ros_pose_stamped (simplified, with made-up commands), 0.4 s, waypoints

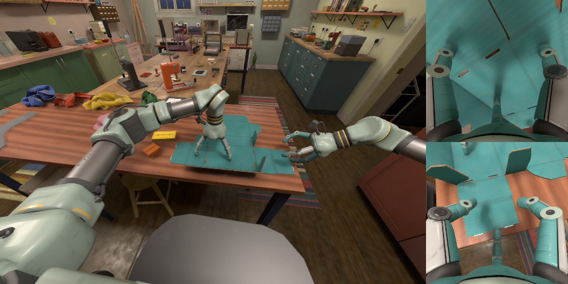R 538 -233 49, 18 74 -65, 77 -52 -38, 80, tips 0 -48 147, 41 24 147, -43 25 147. L 542 67 15, 0 0 -100, 100 -5 0, 142, tips 0 82 147, 71 -41 147, -71 -41 147. Base. Camera 107 10 465, 73 11 -68, 14 -99 0
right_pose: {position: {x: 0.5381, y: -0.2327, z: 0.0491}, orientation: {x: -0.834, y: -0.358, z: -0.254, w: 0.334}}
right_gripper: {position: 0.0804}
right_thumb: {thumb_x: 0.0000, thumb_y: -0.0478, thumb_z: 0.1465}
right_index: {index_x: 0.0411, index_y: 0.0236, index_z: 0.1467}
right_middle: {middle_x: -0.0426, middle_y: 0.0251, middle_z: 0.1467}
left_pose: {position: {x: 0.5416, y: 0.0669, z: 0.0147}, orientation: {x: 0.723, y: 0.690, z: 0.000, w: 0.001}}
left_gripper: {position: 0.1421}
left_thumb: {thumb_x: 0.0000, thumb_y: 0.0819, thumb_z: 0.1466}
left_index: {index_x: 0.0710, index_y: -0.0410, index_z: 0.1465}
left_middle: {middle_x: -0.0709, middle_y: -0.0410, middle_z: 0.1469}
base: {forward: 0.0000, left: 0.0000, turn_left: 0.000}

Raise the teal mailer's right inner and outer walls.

right_pose: {position: {x: 0.5386, y: -0.2283, z: 0.0532}, orientation: {x: -0.834, y: -0.358, z: -0.253, w: 0.336}}
right_gripper: {position: 0.0799}
right_thumb: {thumb_x: 0.0000, thumb_y: -0.0481, thumb_z: 0.1465}
right_index: {index_x: 0.0417, index_y: 0.0235, index_z: 0.1467}
right_middle: {middle_x: -0.0413, middle_y: 0.0231, middle_z: 0.1466}
left_pose: {position: {x: 0.5400, y: 0.0664, z: 0.0072}, orientation: {x: 0.726, y: 0.687, z: 0.000, w: -0.002}}
left_gripper: {position: 0.1329}
left_thumb: {thumb_x: 0.0000, thumb_y: 0.0795, thumb_z: 0.1471}
left_index: {index_x: 0.0661, index_y: -0.0378, index_z: 0.1486}
left_middle: {middle_x: -0.0688, middle_y: -0.0410, middle_z: 0.1470}
